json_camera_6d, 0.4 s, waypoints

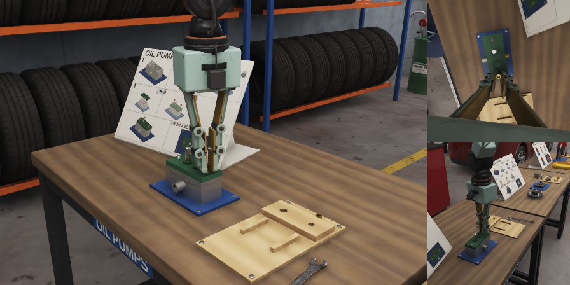R -13 38 957, 1 94 35, 92 -14 36, 12. Base. Camera 467, -1 -94 -34
{"arm": {"position": [-0.013, 0.038, 0.957], "rotation": [-0.384, -0.318, 0.867, 0.923, -0.137, 0.358], "gripper": 0.012}, "base": [0.000, 0.000, 0.000]}

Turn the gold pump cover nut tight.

{"arm": {"position": [-0.013, 0.038, 0.957], "rotation": [0.267, -0.336, 0.903, 0.964, 0.087, -0.253], "gripper": 0.000}, "base": [0.000, 0.000, 0.000]}
